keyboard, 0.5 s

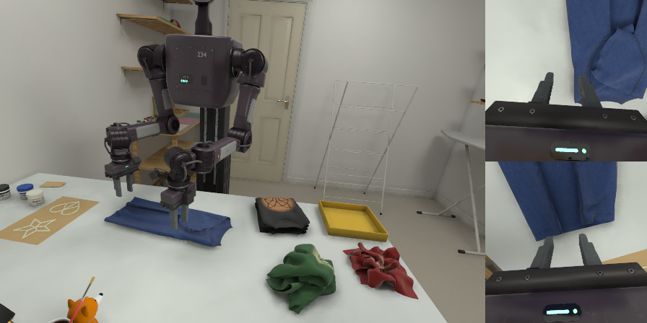R -425 466 864, 0 100 0, -43 0 -90, 41. L -167 461 675, 1 100 0, 43 0 90, 40. Base. Camera 548, 2 34 94, 100 -7 0

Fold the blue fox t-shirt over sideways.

B -7 39 -11.2
